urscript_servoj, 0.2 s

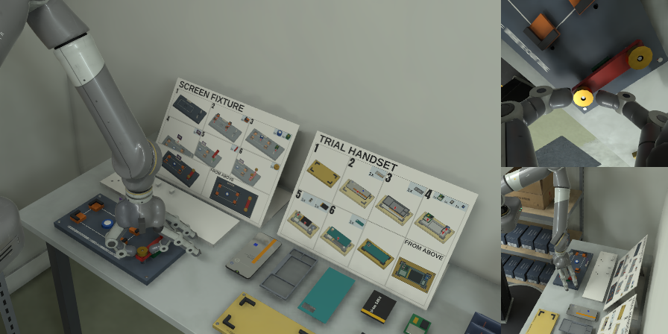R joints -13 60 -37 125 79 36 -47, 425 -158 48, 0 0 -100, 52 -85 0, 29, tips 0 -27 158, 30 125 157, 0 25 160, -30 124 157. Torso joints 906. Base. Camera -378 -623 964, 79 21 -58, 31 -95 8
servoj([-0.2195, 1.0429, -0.6497, 2.1804, 1.3760, 0.6343, -0.8208])
rq_move(207)
set_thumb([0.000, -0.027, 0.158])
set_index([0.030, 0.125, 0.157])
set_middle([0.000, 0.025, 0.160])
set_ring([-0.030, 0.124, 0.157])
set_torso([0.906])
set_base([0.000, 0.000, 0.0000])

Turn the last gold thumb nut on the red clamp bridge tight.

servoj([-0.2128, 1.0378, -0.6432, 2.1825, 1.3752, 0.6266, -0.9485])
set_index([0.030, 0.124, 0.157])
set_base([0.000, 0.000, 0.0001])
